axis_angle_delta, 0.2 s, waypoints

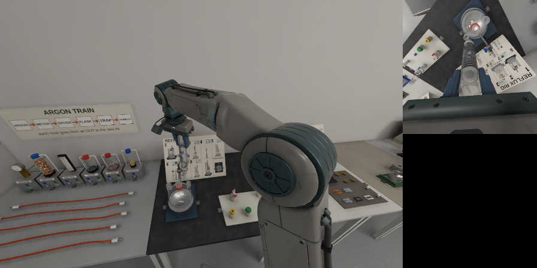R 429 373 430, 20 -5 -98, 20 98 -1, 32. Base. Camera 10 175 762, 82 23 -53, 27 -96 0

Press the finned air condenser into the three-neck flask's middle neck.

position: -1.6 3.5 -3.8; rotation: 0.94 0.00 -0.33 0.6; gripper: 0.0
base: -0.1 0.0 0.0
